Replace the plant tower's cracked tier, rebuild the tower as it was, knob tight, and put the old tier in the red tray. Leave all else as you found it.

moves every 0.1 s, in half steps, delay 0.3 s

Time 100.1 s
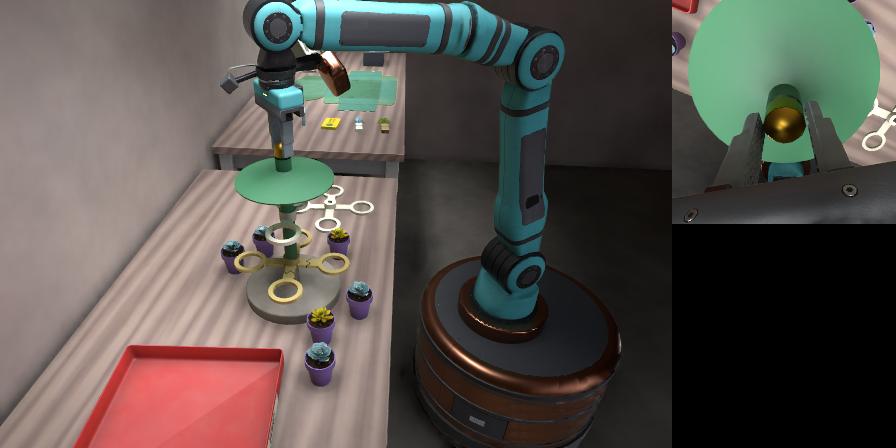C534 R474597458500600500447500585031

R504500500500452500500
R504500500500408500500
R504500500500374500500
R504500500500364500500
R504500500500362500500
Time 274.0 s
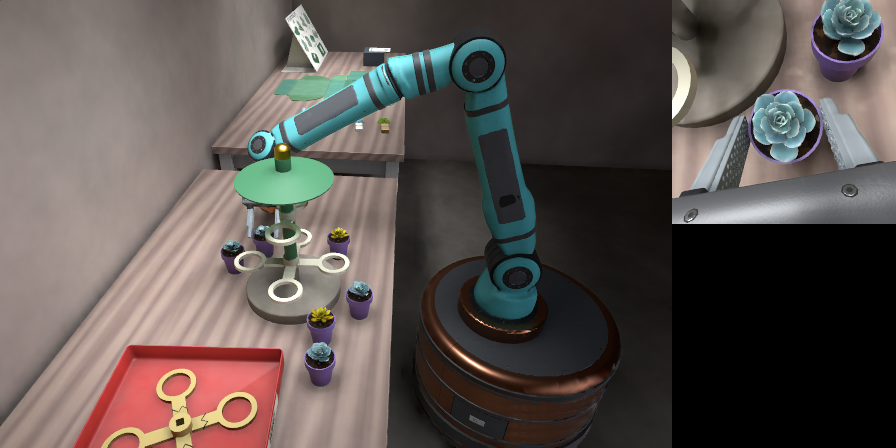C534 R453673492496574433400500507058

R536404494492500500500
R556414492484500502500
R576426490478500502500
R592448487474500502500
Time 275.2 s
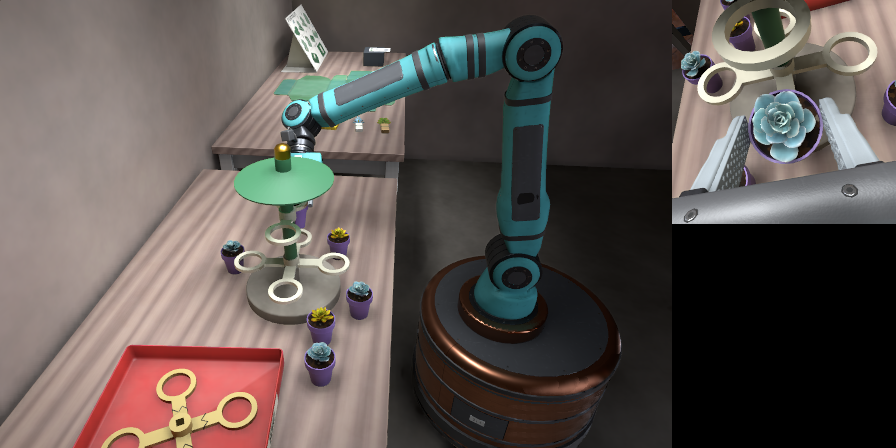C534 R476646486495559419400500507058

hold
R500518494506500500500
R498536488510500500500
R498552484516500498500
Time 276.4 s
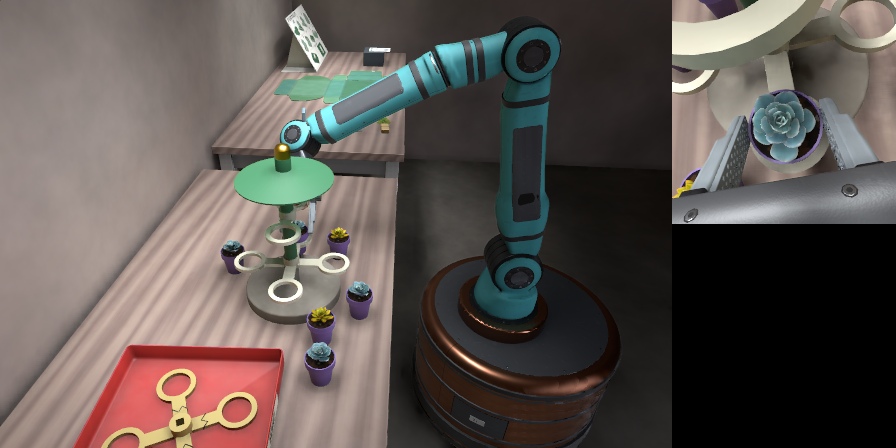C534 R476661480495573431400500507058

hold
R502500500502500500514
hold
hold
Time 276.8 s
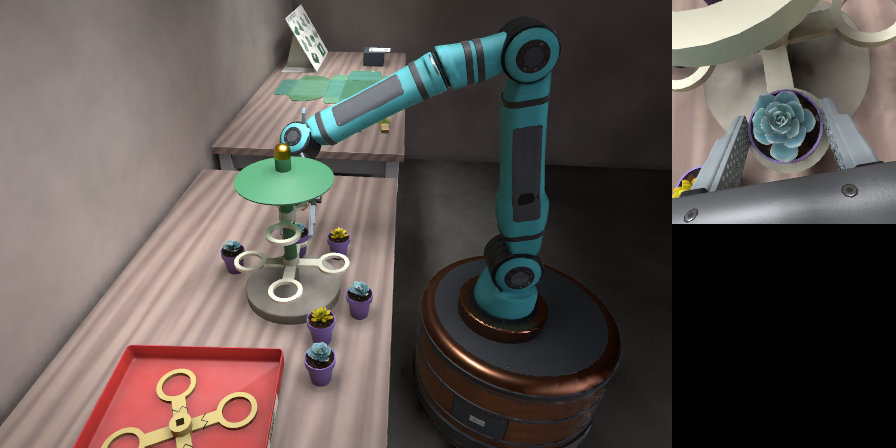C534 R476662480495574432400500507058

hold
R502496504
R502484514
R504466532
R506448548
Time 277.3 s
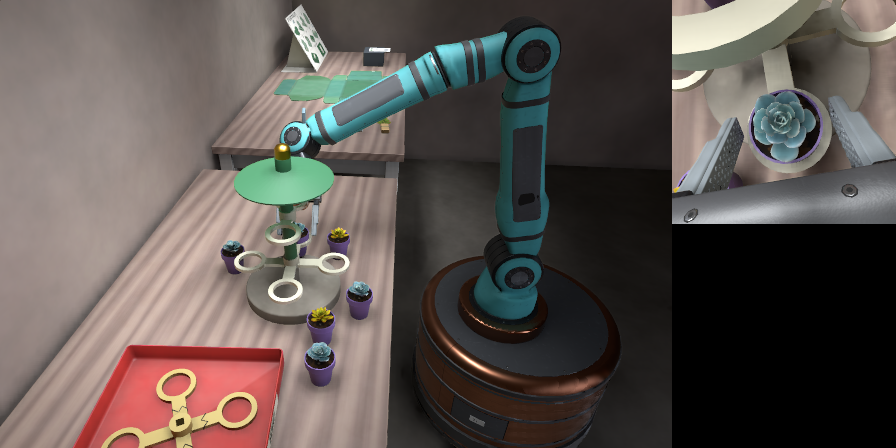C534 R476662480496574433400500507072

R500442556
R488448550500496500500
R462468538500492500506
R432490520500484500500
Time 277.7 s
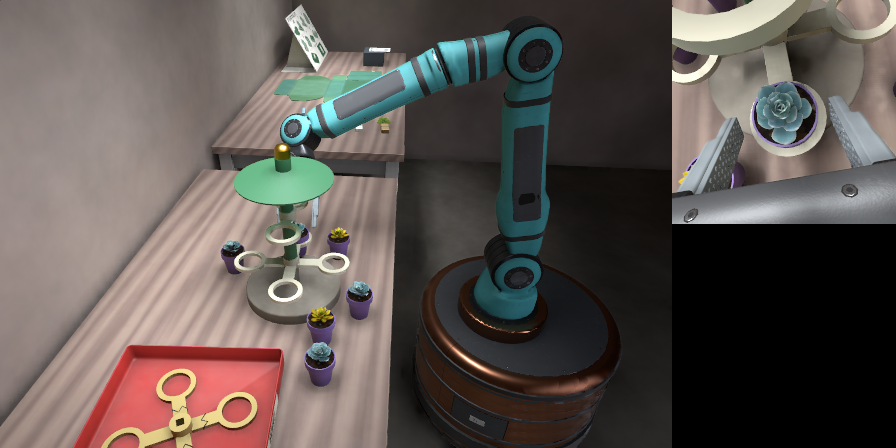C534 R476657484495574433400500507072

R406508505500478500500
R390522493500472500500
R386532485500468500500
R388538479498464500500
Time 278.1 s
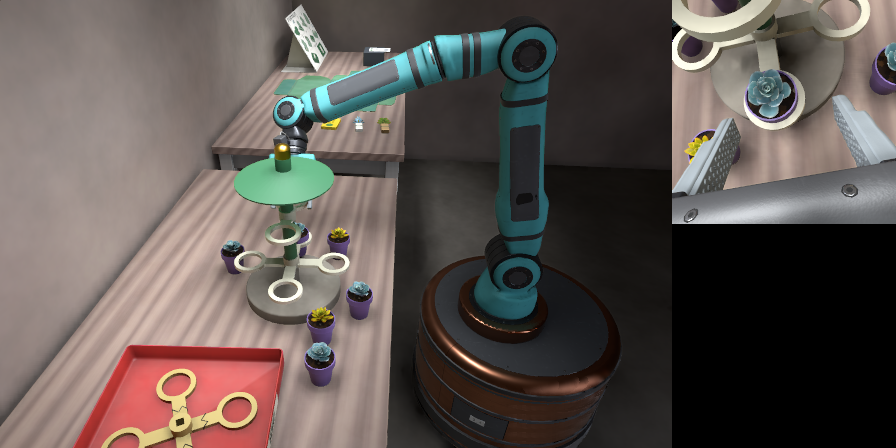C534 R471650492498574433400500503078

R392538475498462500500
R398536479500466500500
R414530483500474500500
R438524486500482500500
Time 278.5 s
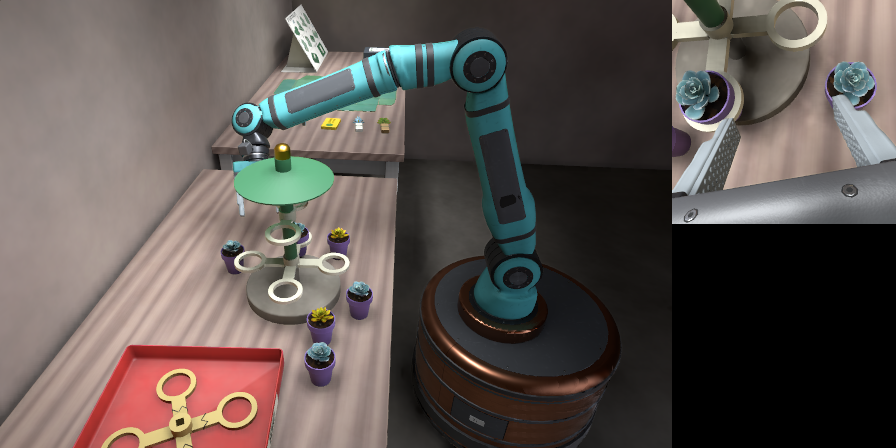C534 R451655490511574434401500484078

R464516490498488500500
hold
hold
R502500498500502502500
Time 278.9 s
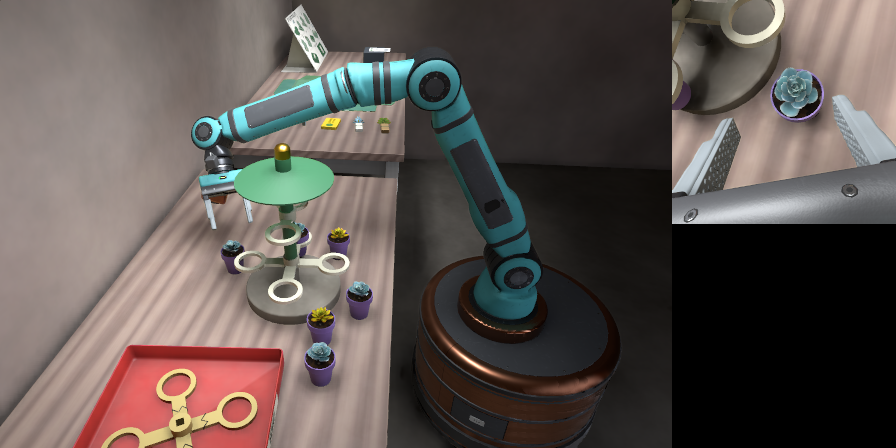C534 R435660487523574437406501466078

hold
hold
R502500500
R504506494
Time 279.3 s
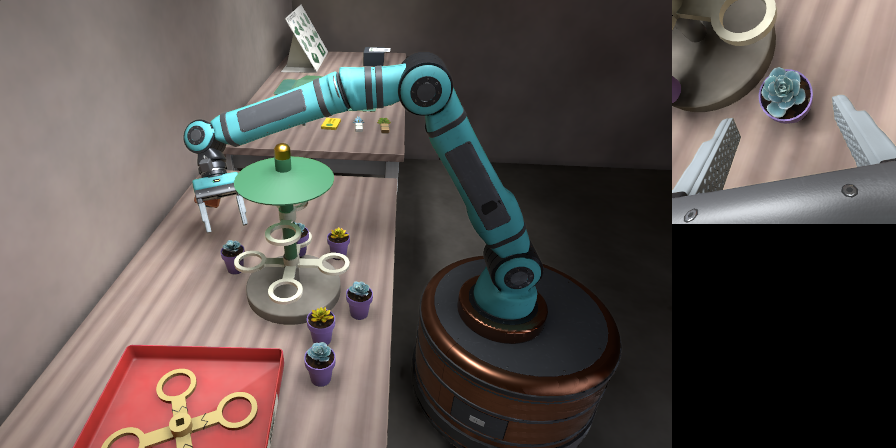C534 R433661487525574437407500464078

R508518484
R512536470
R518552456
R520556452
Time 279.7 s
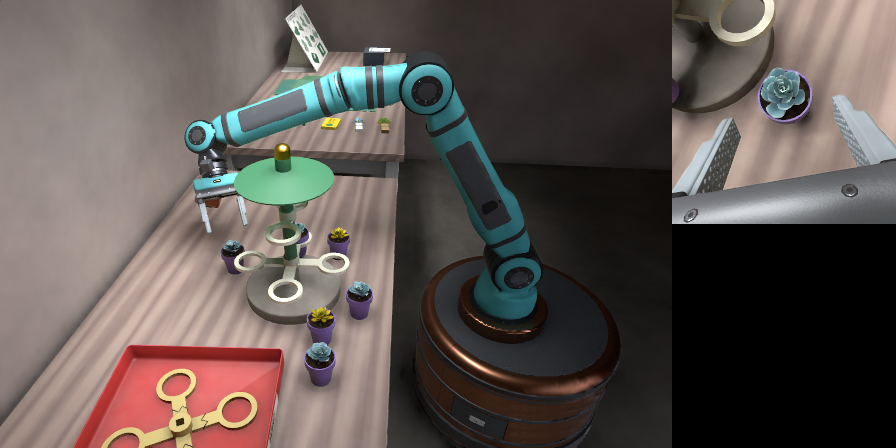C534 R433662486524574437406500465078

R518548460
R512530476502500500500
R508516488
hold
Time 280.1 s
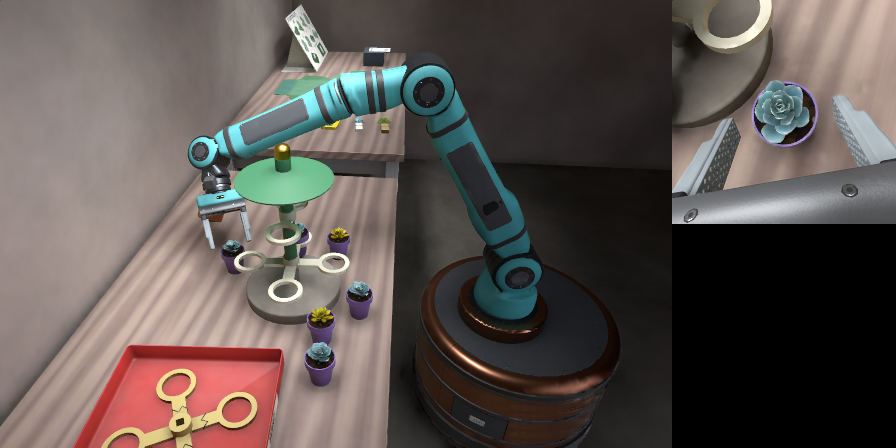C534 R436670479524574437407500464078

hold
R500500500500500500497
R500500500500500500496
R502500500500500500497
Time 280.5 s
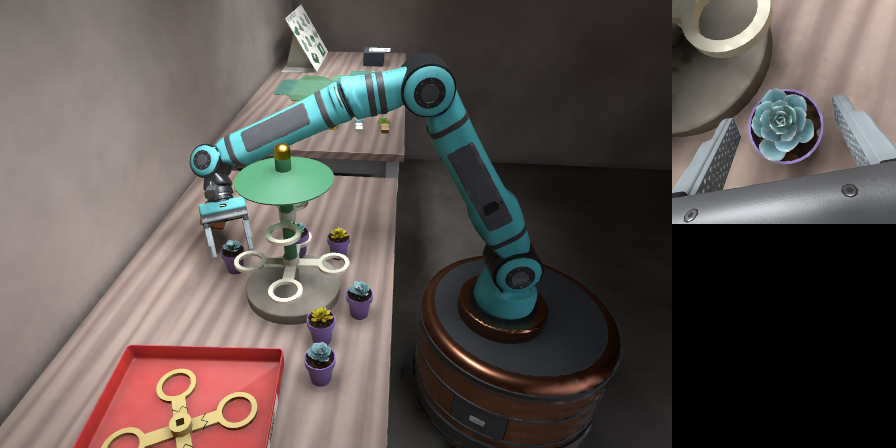C534 R437673477524574438407500465078

hold
R502500500500500502497
hold
R502500500500500500497
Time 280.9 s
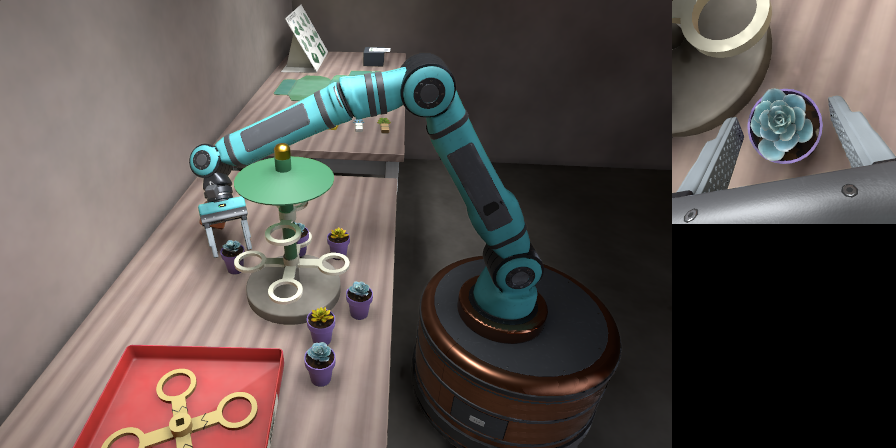C534 R436673477524574438407501464072

hold
R502500500500500500497
hold
R502500500500500500497
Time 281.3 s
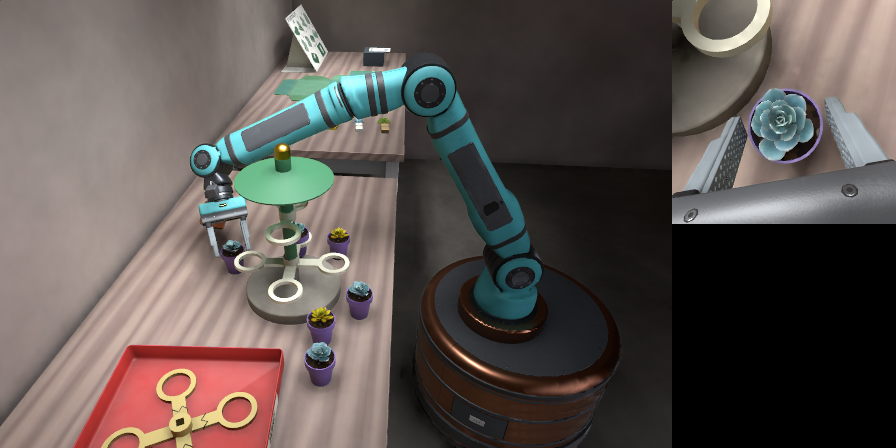C534 R437673477524574438407500465066

hold
R502500498500500500497
hold
hold
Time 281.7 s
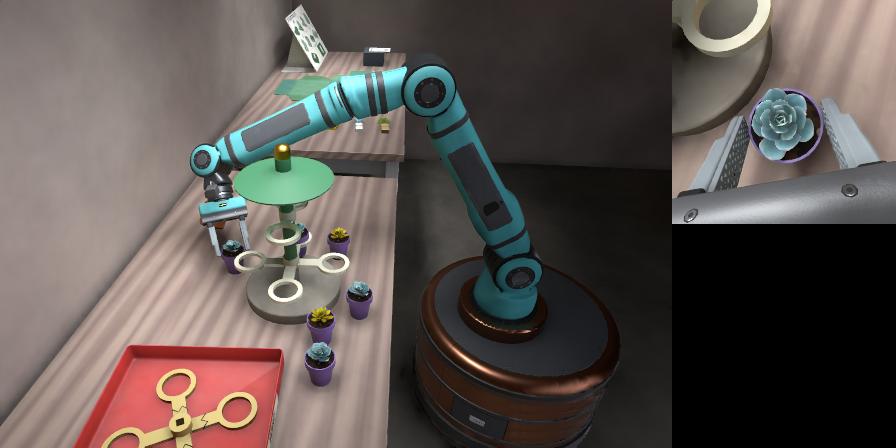C534 R437673477524574438407500465060

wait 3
R502486500
R502466500
R502436498
R504414496500500498500
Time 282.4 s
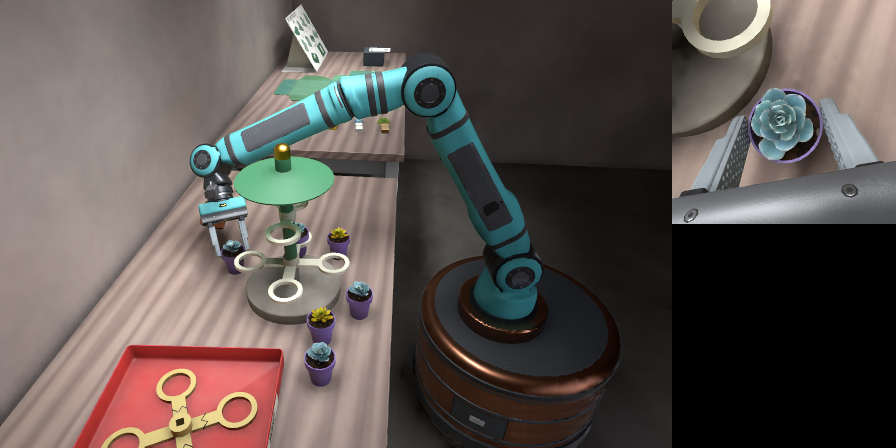C534 R437673477524574438407500465058

R508400488498502496500
R510398478496504492500
R518408462494506488500
R526424448492506482500
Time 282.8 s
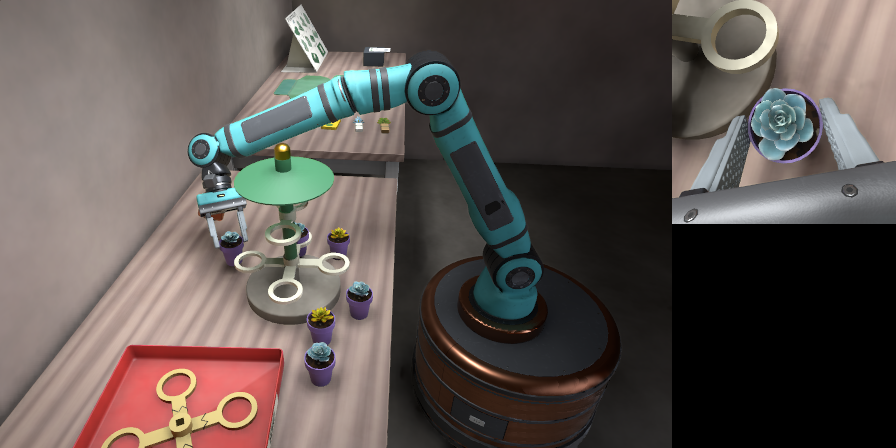C534 R437664477524574438406501465058

R530452440490504478500
R532478440490500478500
R528500448490498482500
R526510460492498488500
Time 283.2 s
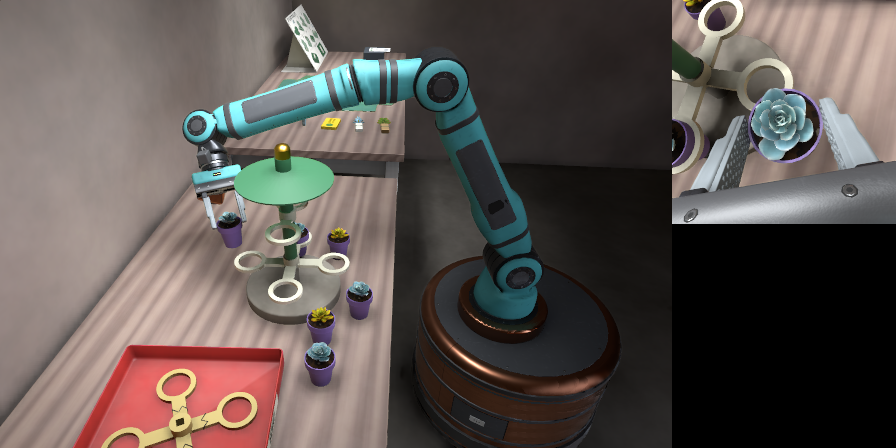C534 R439648471527571435406506467058

R528516474
R530516480
R524512488
hold
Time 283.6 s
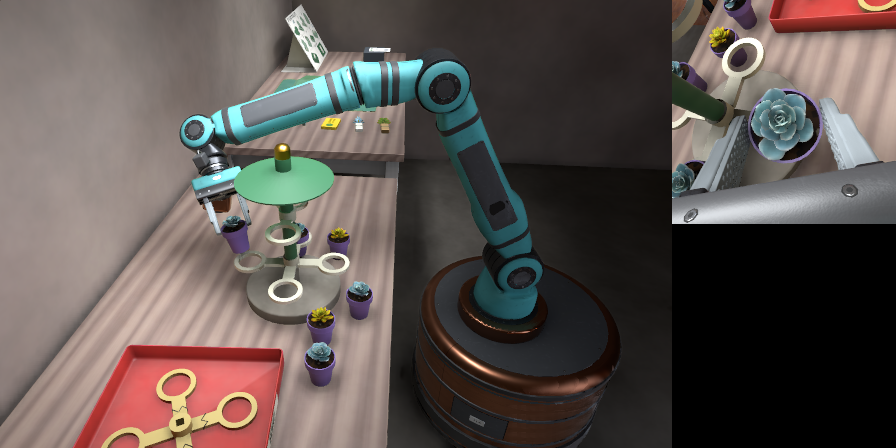C534 R444646462535564431407515467058

hold
hold
R508518498502500506500
R514536496504500512500
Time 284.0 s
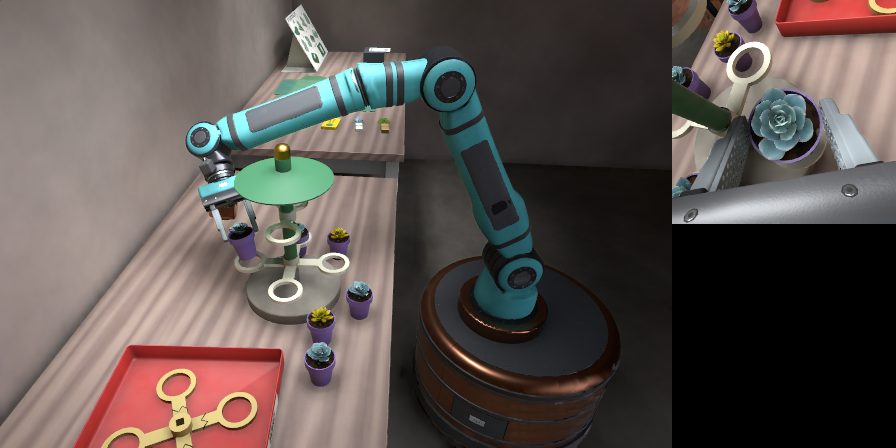C534 R448648459535563431407515467058

R518552494508500516500
R516554494508500520500
R512552496510500520500
R510546498508500520500
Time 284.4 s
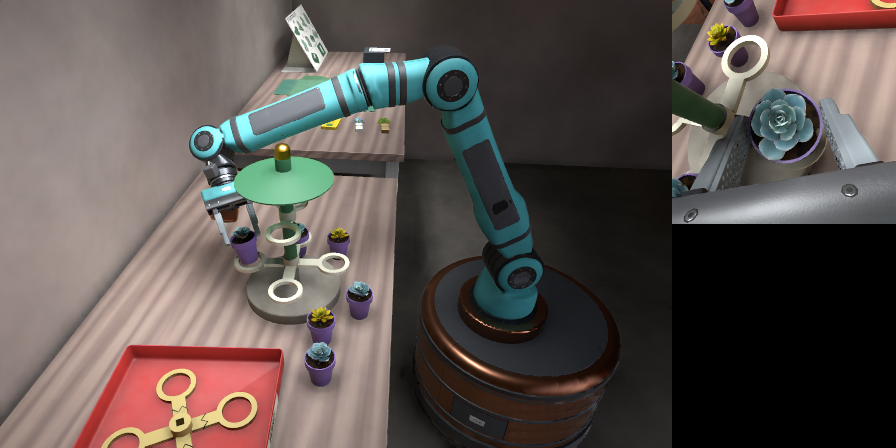C534 R449651459533565432406512467058

R508534498508500516500
R504526498506502512500
hold
R502506500
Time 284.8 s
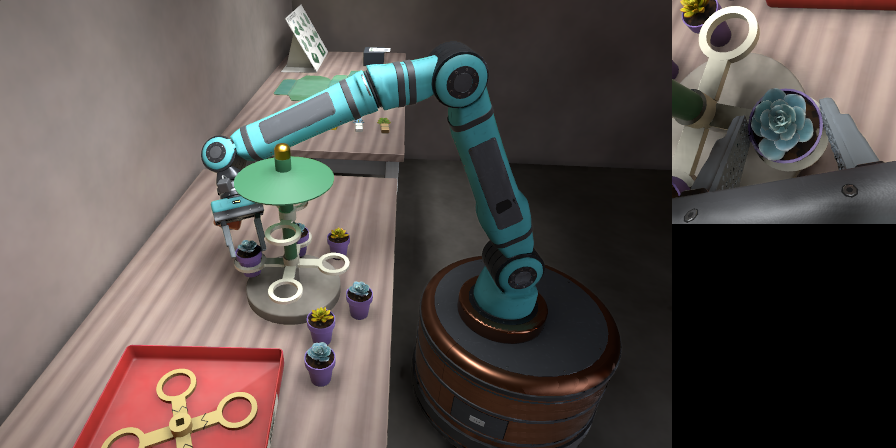C534 R451660458525572435406503467058

hold
hold
R502502500500500500514
hold
hold
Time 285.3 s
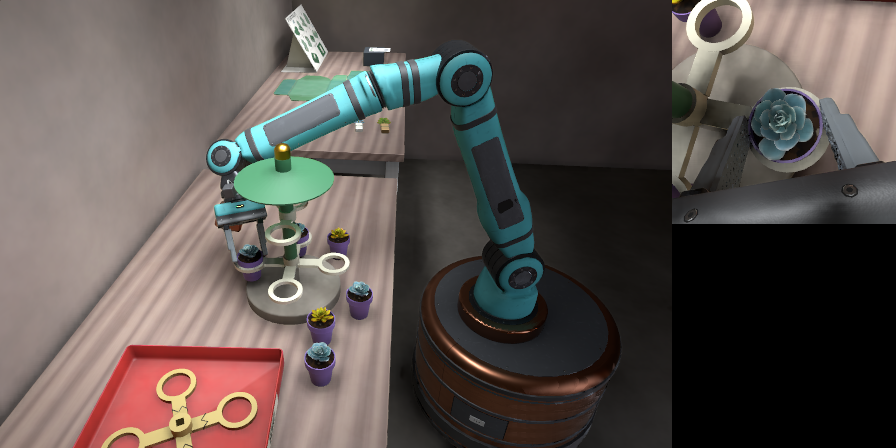C534 R451662458521574436405500468058

hold
R500492506
R496480516
R490458536
R482434556
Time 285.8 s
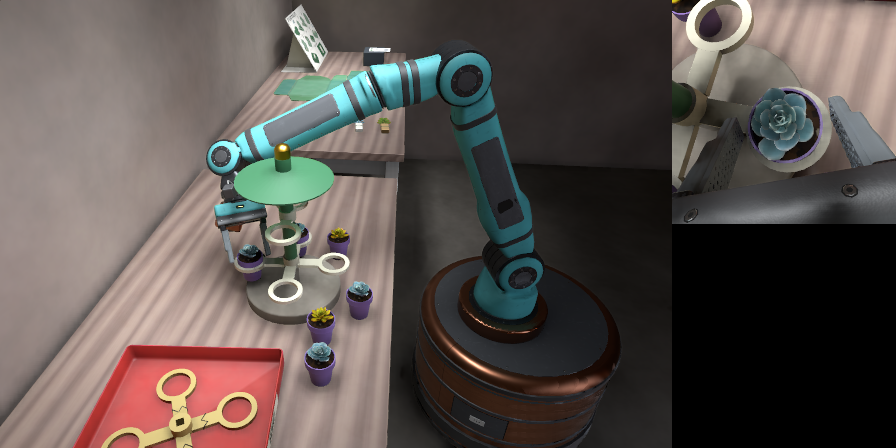C534 R451663458522574436405500468072

R483418580504498502500
R491416598510494504500
R511430610518490506506
R533456614528486510500
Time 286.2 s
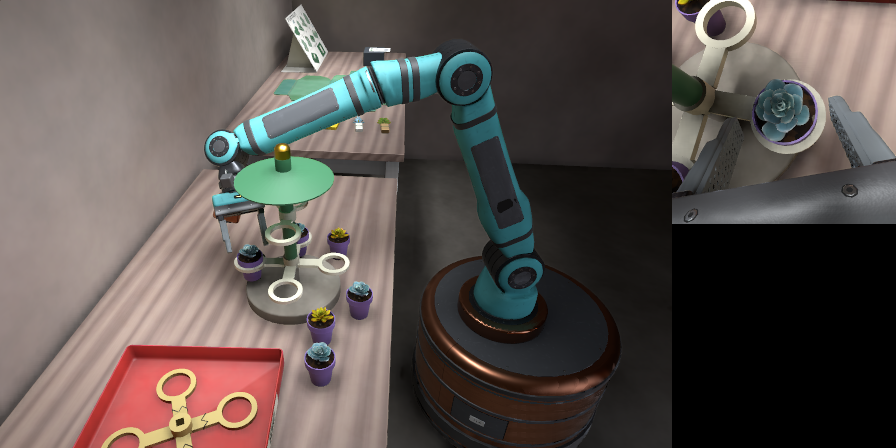C534 R449657463522574436405500468072

R553484612534484514500
R569508602540482518500
R577524593540480520500
R579534581542480520500
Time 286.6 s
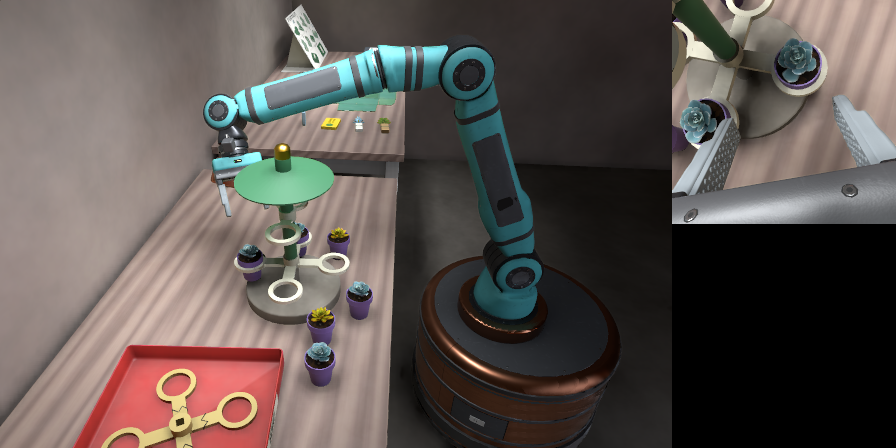C534 R450644481522580444407500463078

R582536571540480520500
R584532561540480522500
R586524549540480524500
R588516537540480526500
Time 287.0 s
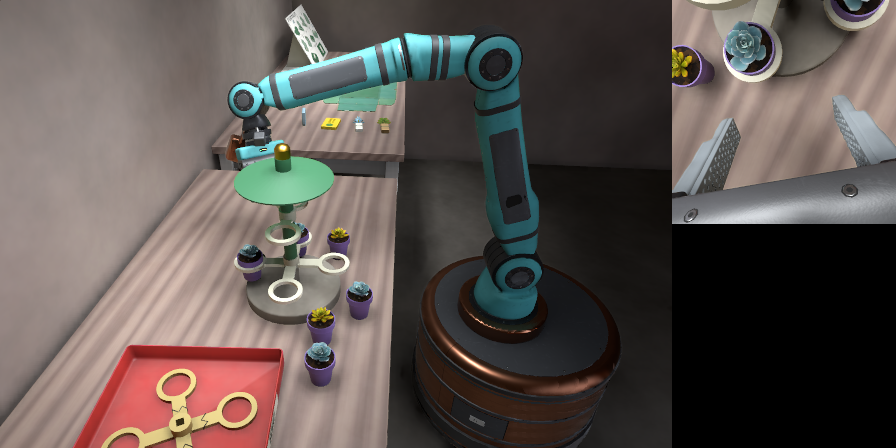C534 R462646498517593466412499453078

R590504521538480526500
R594492503536478526500
R594480481534478528500
R596470457534480528500
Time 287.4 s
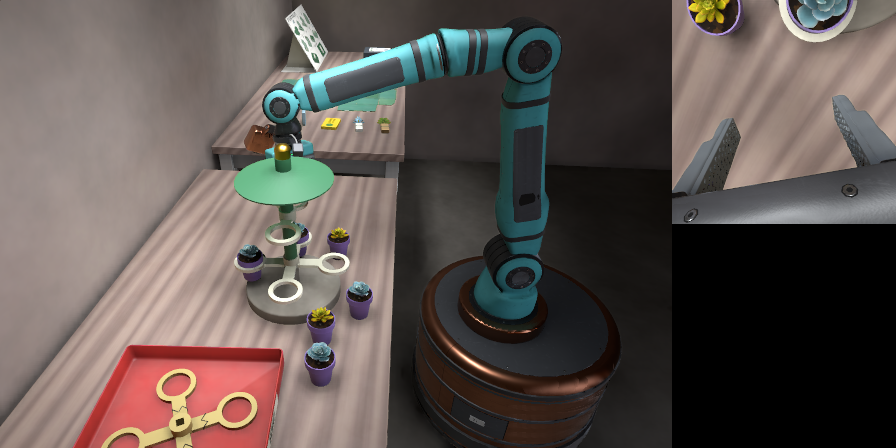C534 R476651507506599490418499443078

R594468437532480530500
R589474423532480530500
R581488415530478530500
R571500410528480530500
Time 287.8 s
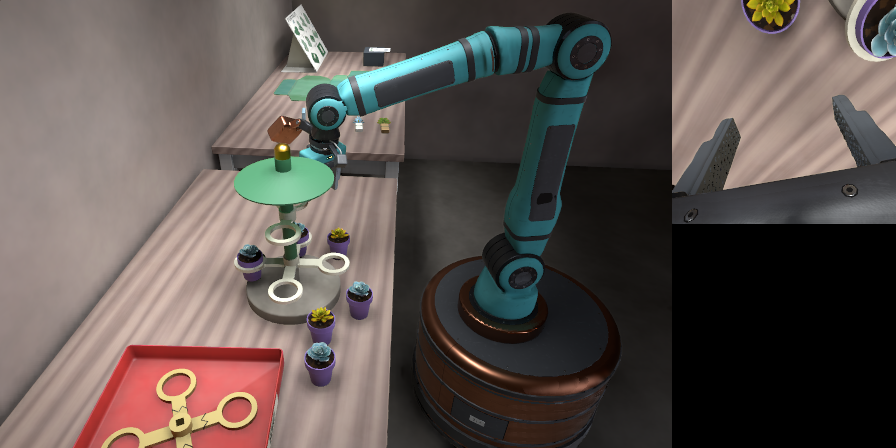C534 R492648505489599511426500433078

R561512406524480532500
R555520402524480532500
R551528398522478532500
R547534394522478532500
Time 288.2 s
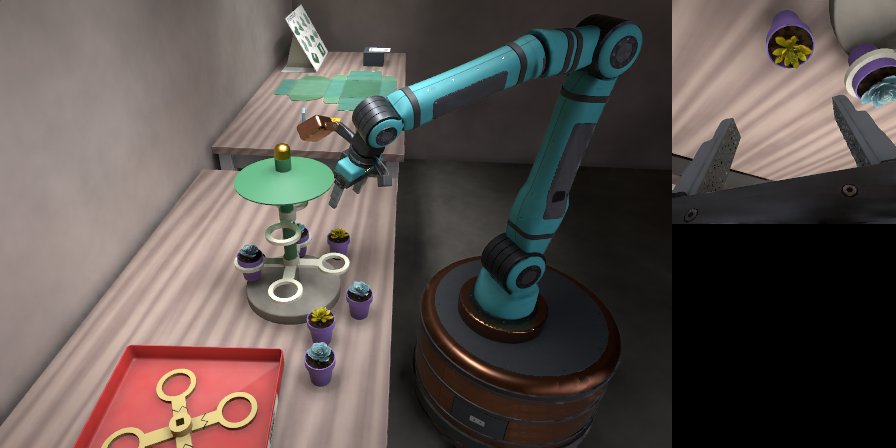C534 R506645491469591527435501424078

R543540392520480534500
R541546388520480534500
R539550384520480536500
R537552382520478536500
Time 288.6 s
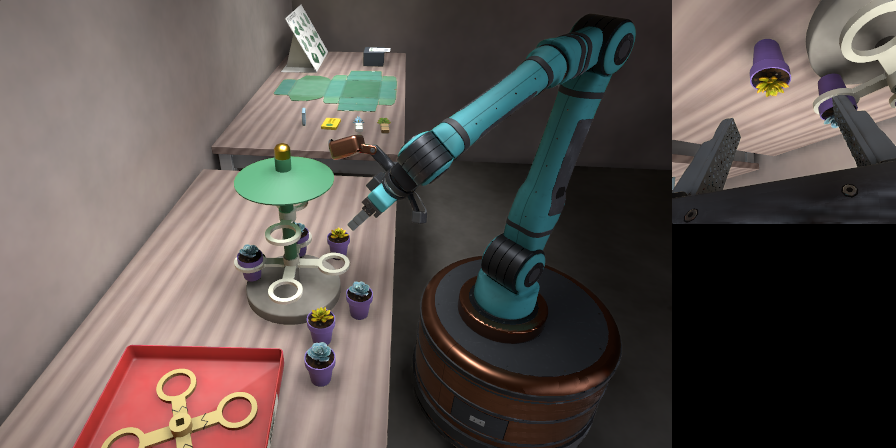C534 R515648473448578535444500417078

R533552384518478538500
R525552390516480536500
R517550406512482532500
R502544432510486524500
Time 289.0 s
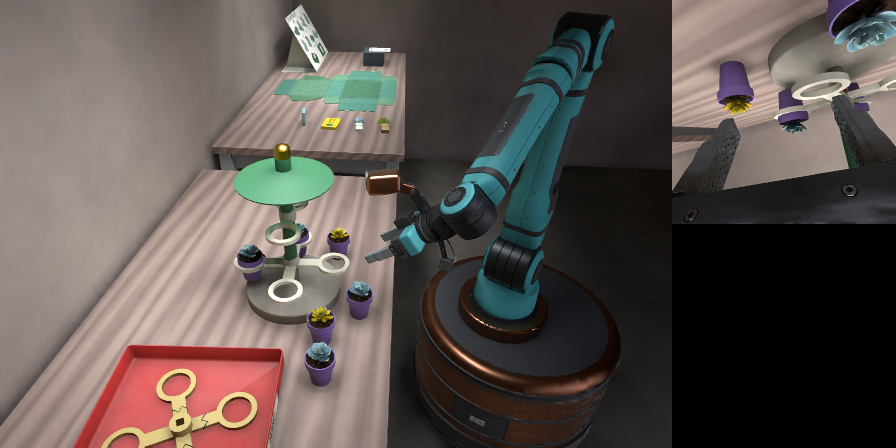C534 R522656453428560536455500411078

R492534462506492516500
R490520484
hold
hold
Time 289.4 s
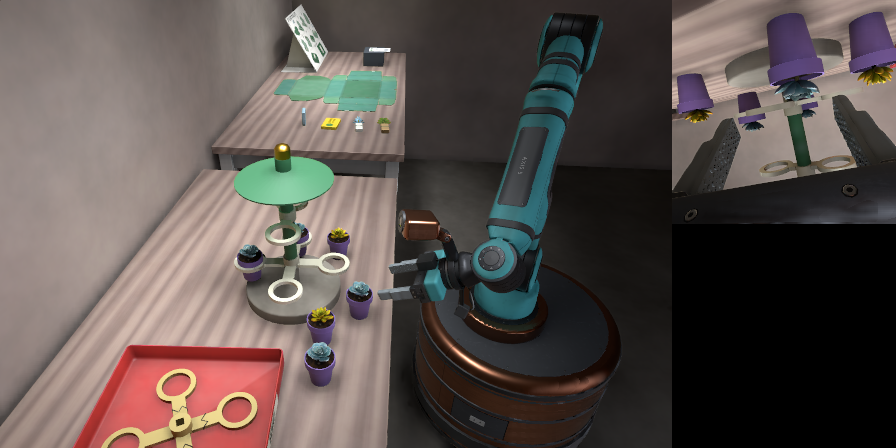C534 R525664436414541531466500406078

R500500502
hold
hold
hold
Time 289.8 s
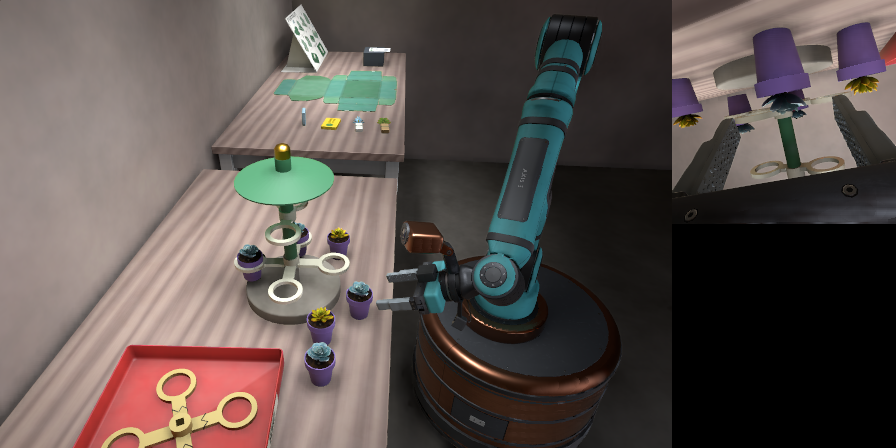C534 R524666434413538531467500406078

R500500504
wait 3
R488508506
R470516512
R448526520
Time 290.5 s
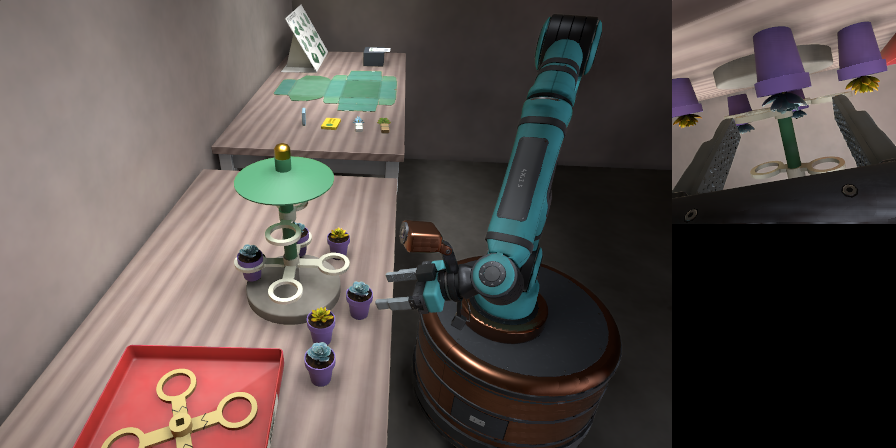C534 R523666434413538531467500406078

R436530524
R440526524500498502500
R456520518
R478510512
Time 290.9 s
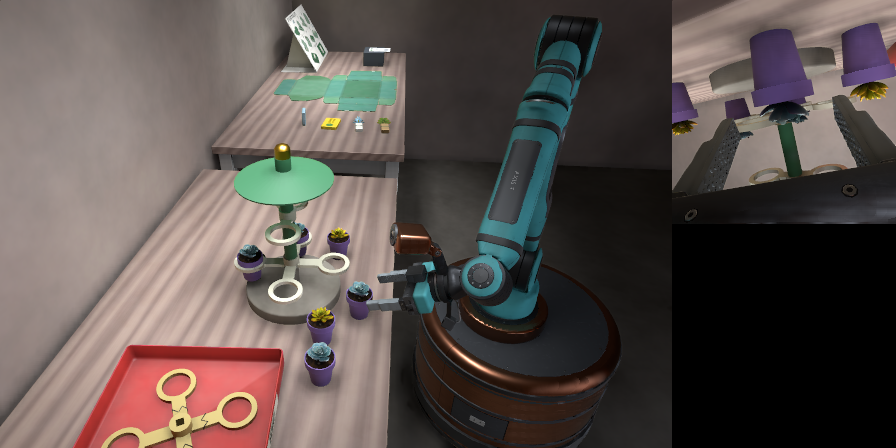C534 R517669436413538531467500406078

R492506504500500500500
hold
R502500502500500500497
R502500502
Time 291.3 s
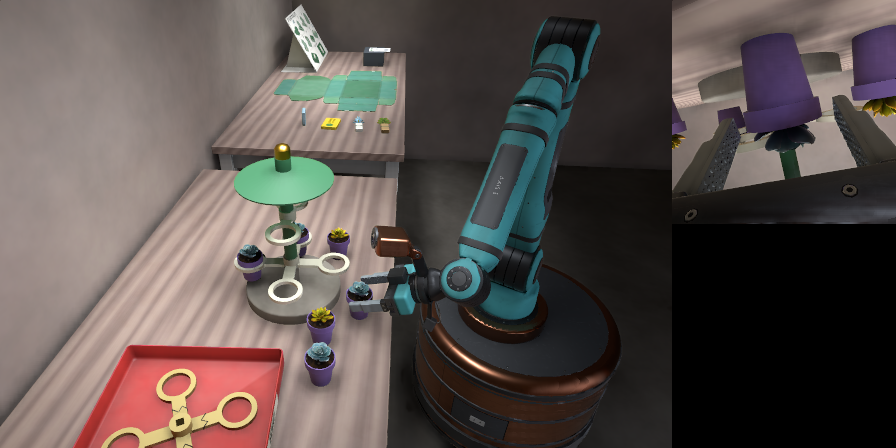C534 R510672439412537530468500405078

R502500502500500500497
hold
R500500502500500500497
hold
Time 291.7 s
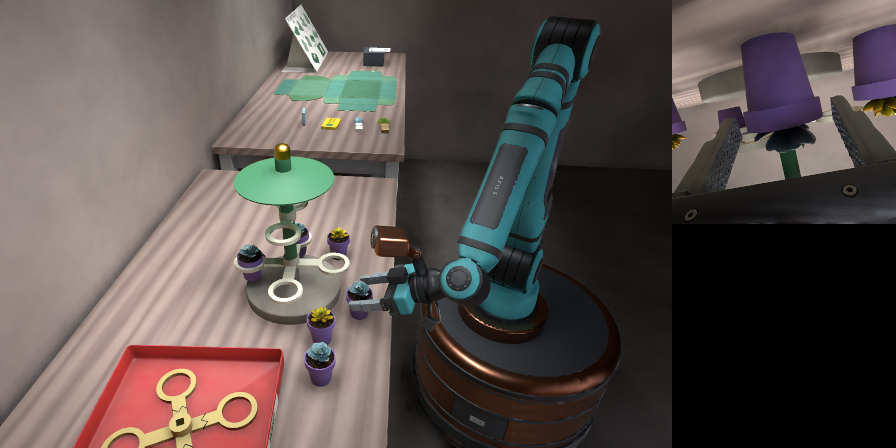C534 R510672439412537530468500405072

R502500502500500500497
hold
R502502500500500500497
hold
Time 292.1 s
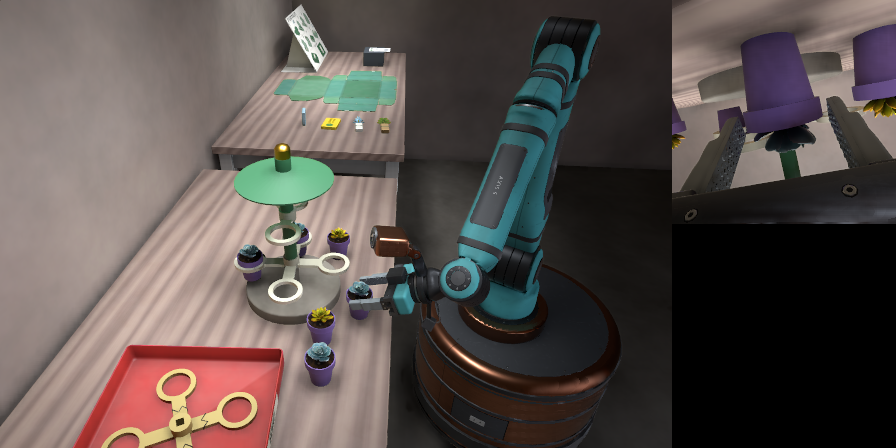C534 R510672439412537530468500405066

R500502500498500500497
hold
R502500502500500500497
hold
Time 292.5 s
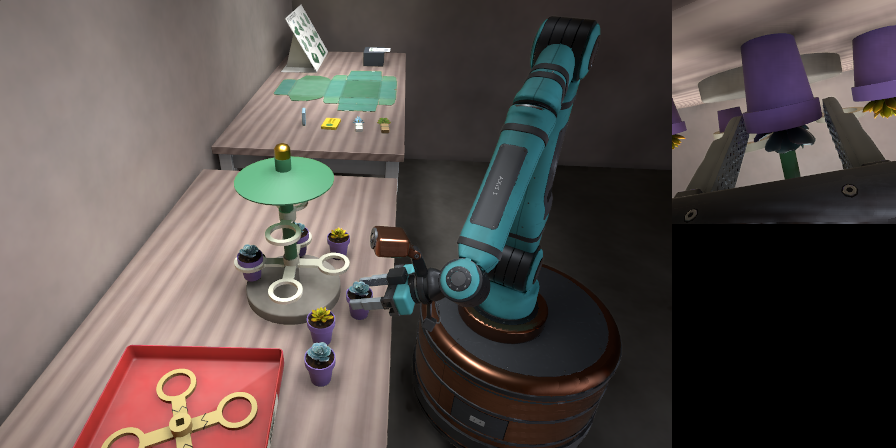C534 R510672439412537530468500405060

R502500502500500500497
hold
hold
R500500502500500500496
R500500502500500500508
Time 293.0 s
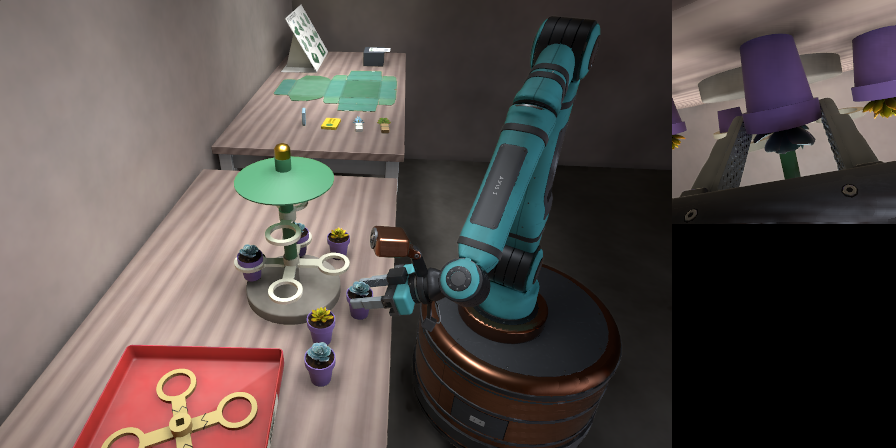C534 R510672439412538530468500405057

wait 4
R502486502
R502468502
R502438502500500502500
R500416504
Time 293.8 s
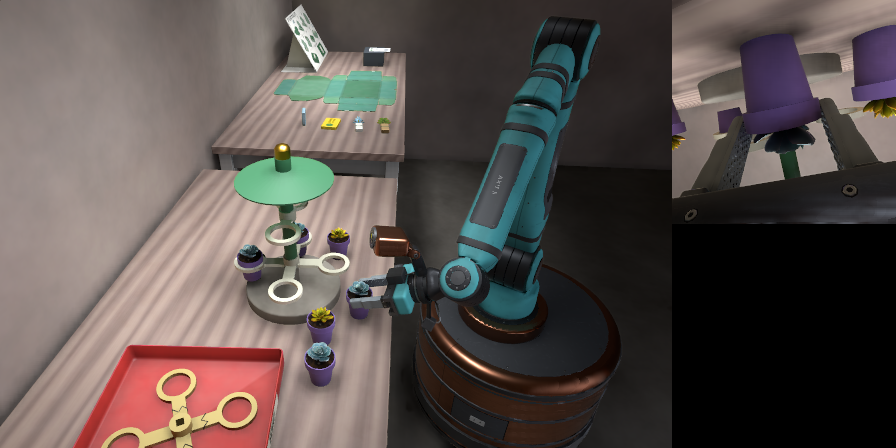C534 R510672439412538530468500405057

R500404508500500504500
R498406514500500506500
R496422520500500508500
R492440528500500512500
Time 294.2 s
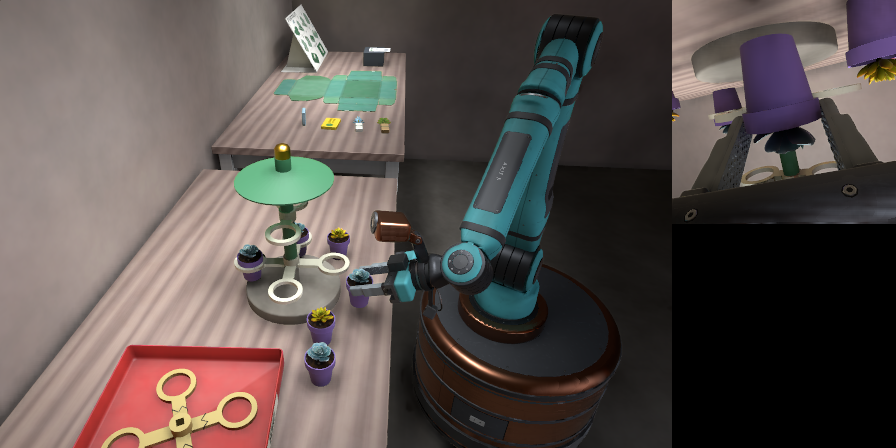C534 R510662439412537530467500405057

R488460538500498516500
R486472546502496522500
R484482556504498522500
R482488562504500520500
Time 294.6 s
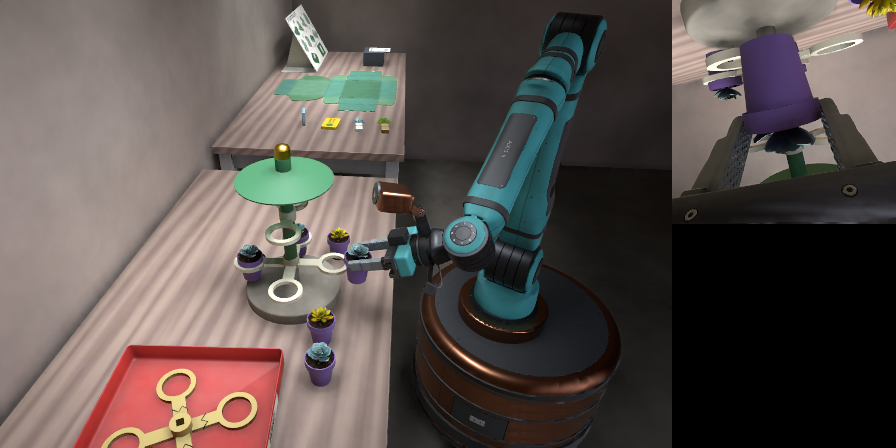C534 R509648443411533530468499405057

R480494554504502514500
R478502542502504510500
R472512524
R470516514
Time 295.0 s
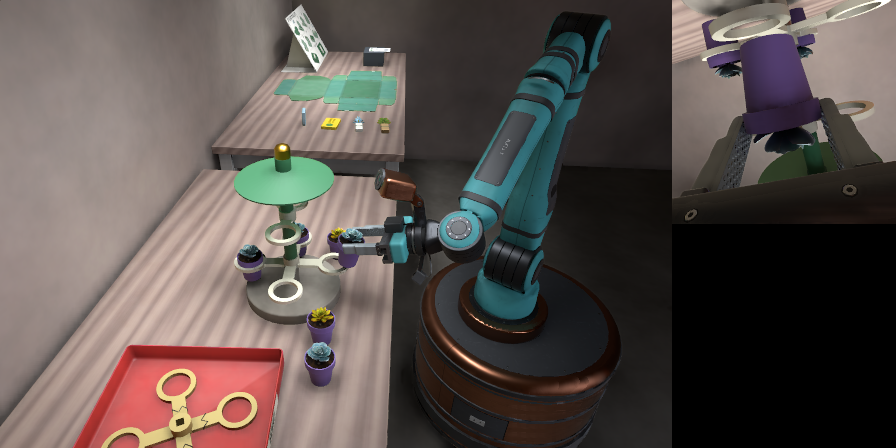C534 R505645452407521530469496405057

R478514506
hold
hold
hold
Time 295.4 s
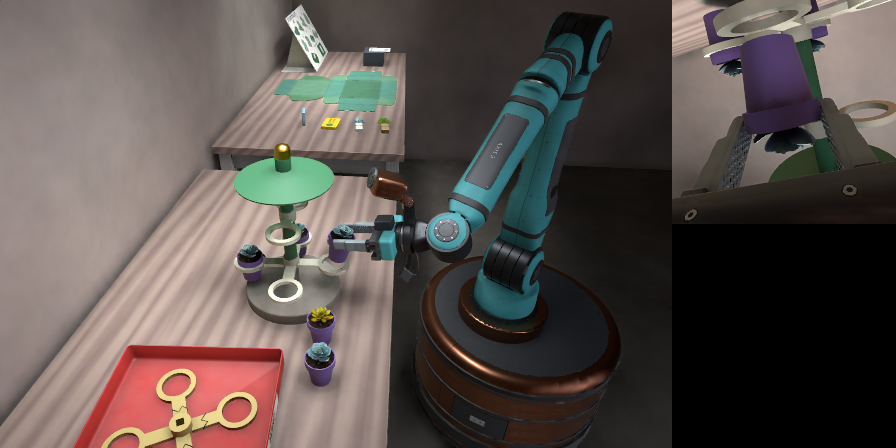C534 R500647457407518531468496406057

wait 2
R496518502500500494500
R490536502498500490500
R486550502498500484500
R486554504496500480500
R488550504496500478500
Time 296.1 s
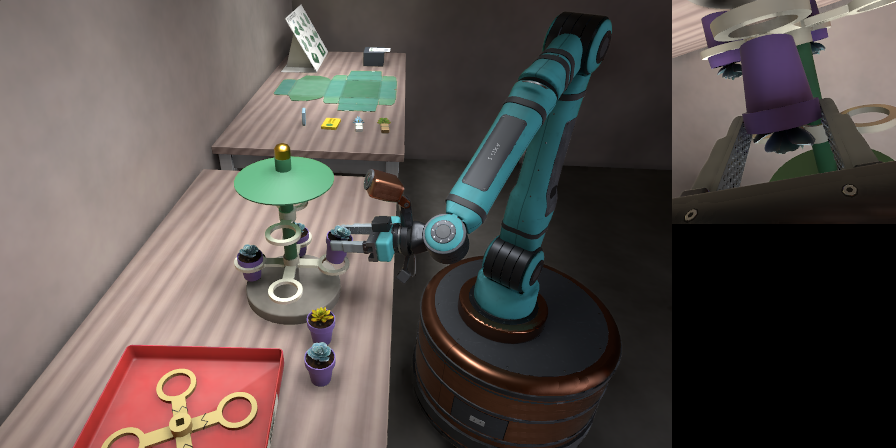C534 R500648456407519531468496405057

R492546502496500480500
R496536502498500484500
R500526502498500488500
R500514500
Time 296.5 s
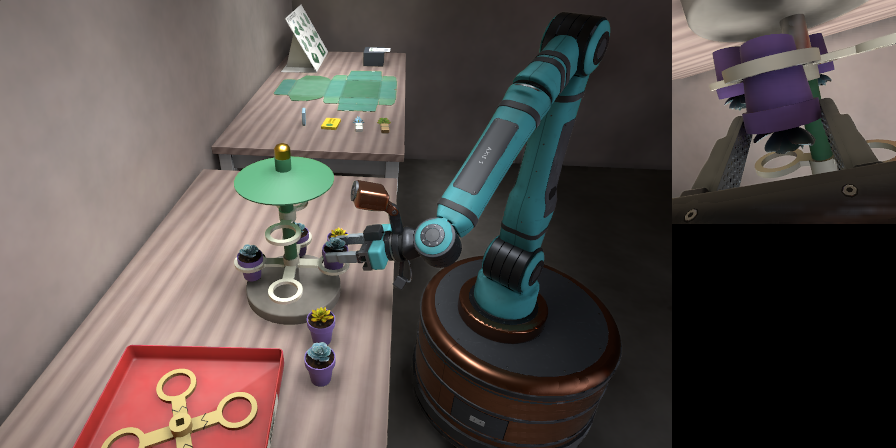C534 R497657457410530531467498406057

hold
R502502500
hold
hold
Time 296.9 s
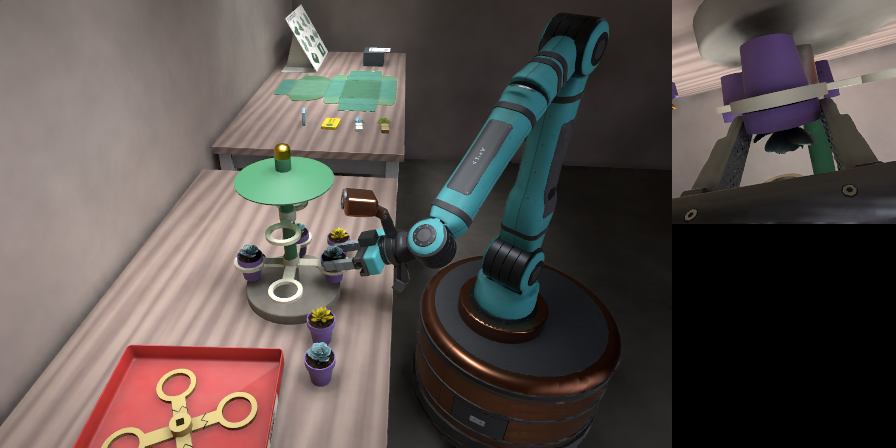C534 R496662457412537530467500406057

hold
R500502502500500500514
hold
hold
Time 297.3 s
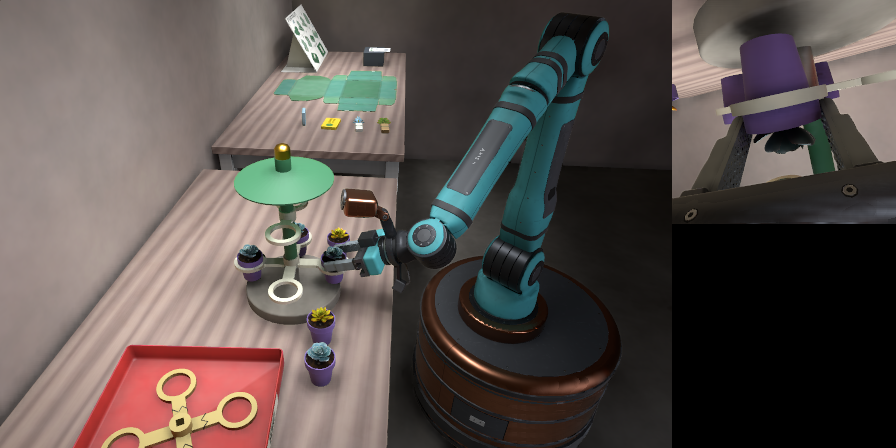C534 R496662457412538530467500406057

R502500500
R504498500
R516494496
R532488490
R556478482
